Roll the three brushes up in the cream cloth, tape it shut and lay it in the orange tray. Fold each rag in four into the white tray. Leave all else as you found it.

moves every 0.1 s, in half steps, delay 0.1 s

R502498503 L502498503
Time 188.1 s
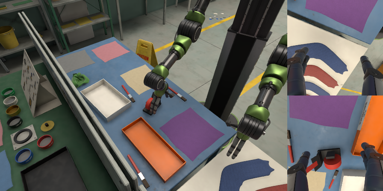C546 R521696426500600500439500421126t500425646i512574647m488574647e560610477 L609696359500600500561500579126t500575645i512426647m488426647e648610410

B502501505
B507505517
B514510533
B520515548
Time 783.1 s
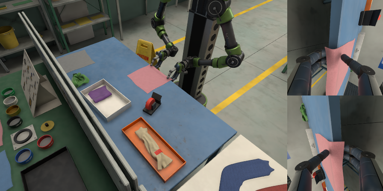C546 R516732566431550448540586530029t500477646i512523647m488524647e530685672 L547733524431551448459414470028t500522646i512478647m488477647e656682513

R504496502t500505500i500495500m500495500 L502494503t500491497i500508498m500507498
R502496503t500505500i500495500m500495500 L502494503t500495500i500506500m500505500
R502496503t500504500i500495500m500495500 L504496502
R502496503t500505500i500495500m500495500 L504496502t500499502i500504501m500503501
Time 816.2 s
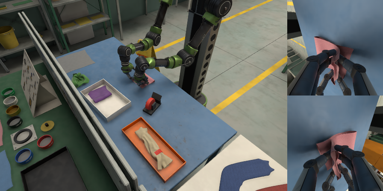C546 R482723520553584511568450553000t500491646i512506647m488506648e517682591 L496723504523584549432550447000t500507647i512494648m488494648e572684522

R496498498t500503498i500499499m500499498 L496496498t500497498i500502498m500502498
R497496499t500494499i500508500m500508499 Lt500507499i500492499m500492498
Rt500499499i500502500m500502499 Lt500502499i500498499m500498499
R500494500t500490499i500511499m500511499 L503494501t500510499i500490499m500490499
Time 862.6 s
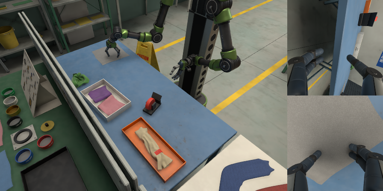C546 R427728603501600500599499487069t500456645i512543646m488542646e524693624 L554731530431550448460413470059t500539645i512462647m488463647e642681500

R548504446
R551506442
R552506444t500500501m500502500
R552506444500498500500
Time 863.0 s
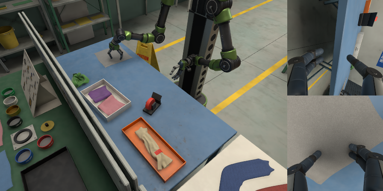C546 R434728595500600500599500488069t500456645i512542646m488542646e529694623 L554731530431550448460413470059t500539645i512462647m488463647e642681500

R552506444
R552506444m500502501
R552506444i500502501m500502501
R553506445
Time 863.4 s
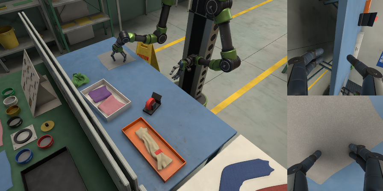C546 R443728584500600500599500489070t500456646i512542646m488543646e532695622 L554731530431550448460413470059t500539645i512462647m488463647e642681500

R553506445
R552506444500498500500
R552506444
R553506445i500501500
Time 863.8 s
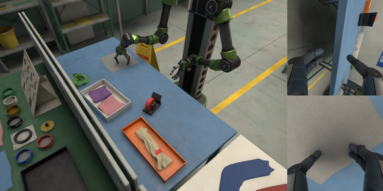C546 R451728574501600500599499489070t500456646i512543647m488543647e535695622 L554731530431550448460413470059t500539645i512462647m488463647e642681500

R553506445
R553506445498498501500
R553506445
R553506445
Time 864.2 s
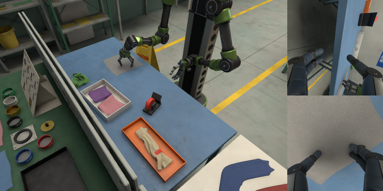C546 R460728565501600500600499490070t500456646i512543647m488543647e537695620 L554731530431550448460413470059t500539645i512462647m488463647e642681500

R553504445
R553506445t500500499
R554506447500498500500
R554504447
